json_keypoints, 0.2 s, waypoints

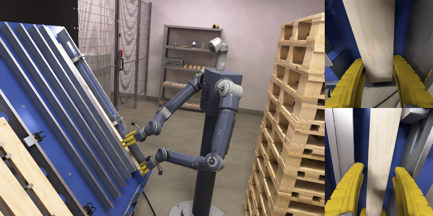R 676 84 871, 77 -34 -55, -39 -92 2, 75. L 574 122 657, 65 -29 -70, -39 -92 2, 64. Camera 759 1533 1575, -21 -93 -30, -98 20 8
{"right": {"points": [583.6, 124.6, 936.4, 694.1, 127.6, 869.8, 657.2, 40.5, 871.9]}, "left": {"points": [495.9, 157.3, 740.3, 557.9, 83.5, 657.4, 590.9, 161.0, 655.8]}}

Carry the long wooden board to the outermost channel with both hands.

{"right": {"points": [547.6, 130.0, 968.8, 658.5, 137.0, 903.6, 624.6, 49.6, 904.0]}, "left": {"points": [497.2, 162.6, 740.1, 559.6, 94.5, 654.9, 588.7, 162.9, 653.9]}}
